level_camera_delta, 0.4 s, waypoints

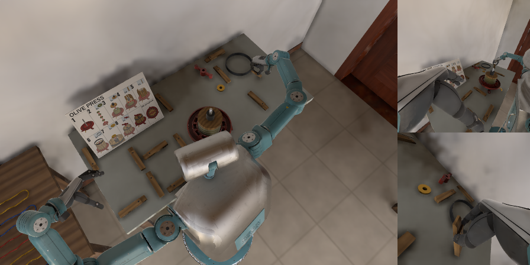R 347 1262 1009, 0 100 0, -68 0 73, 13, tips 15 26 124, 15 65 125, 6 44 67. L -335 942 230, 70 71 12, 16 0 -99, 96, tips 15 12 123, 21 -106 124, 4 -106 125. Base. Camera 2107, 1 90 43, 100 -1 0

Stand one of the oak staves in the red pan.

R500496500500500500487t502510498i501491498m500502497
